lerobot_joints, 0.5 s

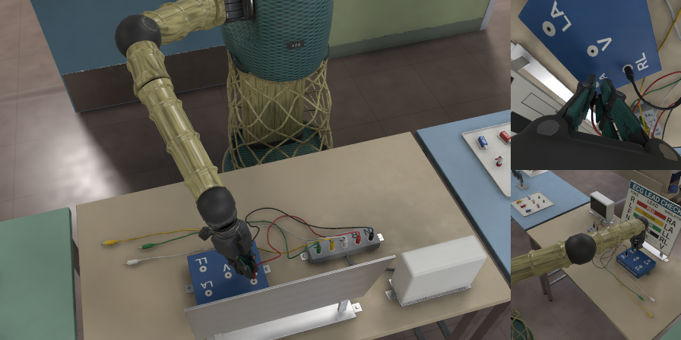R joints 120 34 36 71 -43 -53 -30, 959 -333 98, 21 21 -95, -68 73 1, 11. Torso joints 588. Camera 1608 -418 1275, -63 12 -77, 21 98 -3
{"j1.pos": 119.6, "j2.pos": 33.8, "j3.pos": 36.3, "j4.pos": 71.1, "j5.pos": -42.6, "j6.pos": -52.8, "j7.pos": -30.1, "grip.pos": 10, "t1.pos": 588.2}

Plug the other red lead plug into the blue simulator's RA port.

{"j1.pos": 118.6, "j2.pos": 33.8, "j3.pos": 36.0, "j4.pos": 71.2, "j5.pos": -42.6, "j6.pos": -51.5, "j7.pos": -30.3, "grip.pos": 0, "t1.pos": 588.2}
